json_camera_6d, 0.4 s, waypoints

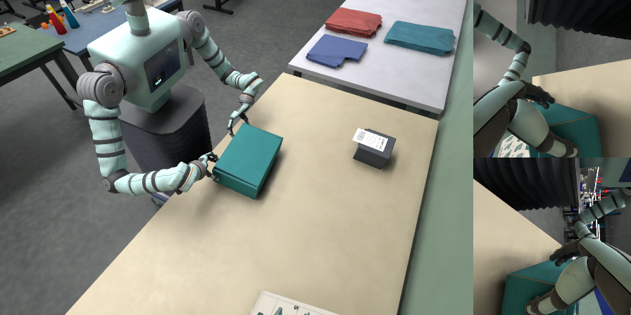R -76 43 900, 61 34 71, -16 -83 53, 67, tips 12 -1 104, 18 79 105, 3 79 105. L 18 -107 1012, 25 93 29, 88 -34 33, 68, tips 13 1 104, 18 -79 106, 3 -79 105. Base. Camera 1579, -4 -61 -79
{"right": {"position": [-0.076, 0.043, 0.900], "rotation": [-0.776, 0.438, 0.455, -0.158, -0.832, 0.532], "gripper": 0.067, "thumb": [0.012, -0.001, 0.104], "index": [0.018, 0.079, 0.105], "middle": [0.003, 0.079, 0.105]}, "left": {"position": [0.018, -0.107, 1.012], "rotation": [-0.407, -0.170, 0.898, 0.879, -0.339, 0.335], "gripper": 0.068, "thumb": [0.013, 0.001, 0.104], "index": [0.018, -0.079, 0.106], "middle": [0.003, -0.079, 0.105]}, "base": [0.000, 0.000, 0.000]}

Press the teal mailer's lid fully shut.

{"right": {"position": [-0.080, 0.050, 0.911], "rotation": [-0.773, 0.444, 0.453, -0.166, -0.831, 0.532], "gripper": 0.051, "thumb": [0.009, 0.011, 0.105], "index": [0.018, 0.079, 0.105], "middle": [0.004, 0.080, 0.105]}, "left": {"position": [0.015, -0.103, 1.024], "rotation": [-0.399, -0.168, 0.901, 0.883, -0.334, 0.329], "gripper": 0.056, "thumb": [0.009, -0.011, 0.104], "index": [0.018, -0.079, 0.106], "middle": [0.003, -0.079, 0.105]}, "base": [0.000, 0.000, 0.001]}
